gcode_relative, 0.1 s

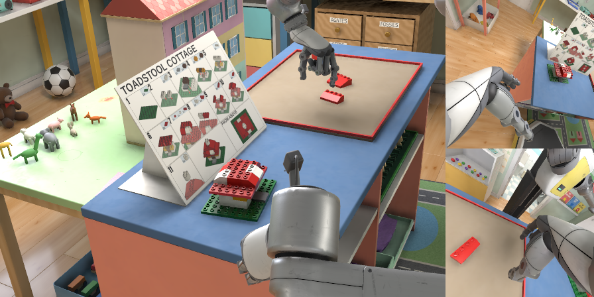R 395 -484 117, 1 0 -100, -67 75 -1, 51, tips 11 5 134, 17 97 135, 7 47 80, -11 44 71. L 603 298 176, -53 -63 -57, -83 25 50, 104, tips 9 10 133, 25 -112 135, 6 -113 135, -11 -113 131. Base. Camera 719 974 716, -3 -88 -48, -100 7 -7

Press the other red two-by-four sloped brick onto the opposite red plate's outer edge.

T1 G91 G1 X-14.3 Y-20.6 Z-5.0 A0.3 B-0.1 C-1.6 S51.2
